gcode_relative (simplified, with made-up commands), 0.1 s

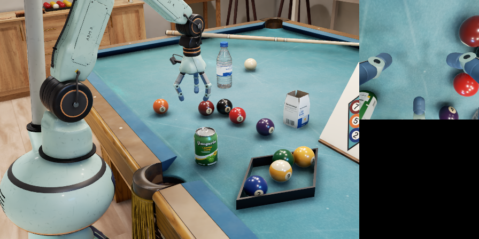R 424 82 138, 1 0 -100, 99 -11 2, 79, tips 0 -48 147, 41 24 147, -41 24 146. Base. Camera -173 -1098 664, 37 83 -42, 90 -43 -6

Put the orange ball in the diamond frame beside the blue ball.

G91 G1 X-6.1 Y23.0 Z0.0 A0.1 B0.0 C0.7 S80.0
